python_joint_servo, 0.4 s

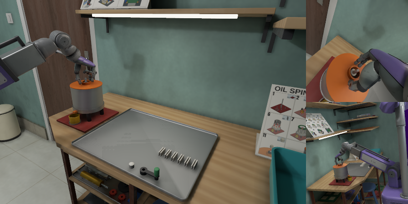R joints 10 114 95 7 -78 -9, 679 -76 211, -1 1 -100, 100 -1 -1, 51, tips 15 13 122, 24 79 123, 6 79 123, -8 28 67, -17 31 59. Torso joints 483. Base. Camera 138 -869 484, 76 52 -39, 58 -81 3
arm.servo_j([0.179, 1.982, 0.095, 0.116, -1.354, -0.158])
arm.gripper.move(0.051)
arm.move_thumb(0.015, 0.013, 0.122)
arm.move_index(0.024, 0.079, 0.123)
arm.move_middle(0.006, 0.079, 0.123)
arm.move_ring(-0.008, 0.028, 0.067)
arm.move_little(-0.017, 0.031, 0.059)
torso.move(0.483)
base.move(0.000, 0.000, 0.000)

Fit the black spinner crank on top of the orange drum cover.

arm.servo_j([0.261, 2.017, 0.106, 0.154, -1.398, -0.215])
arm.move_thumb(0.015, 0.015, 0.122)
arm.move_index(0.024, 0.081, 0.123)
arm.move_middle(0.006, 0.080, 0.123)
arm.move_ring(-0.008, 0.031, 0.076)
arm.move_little(-0.017, 0.032, 0.069)
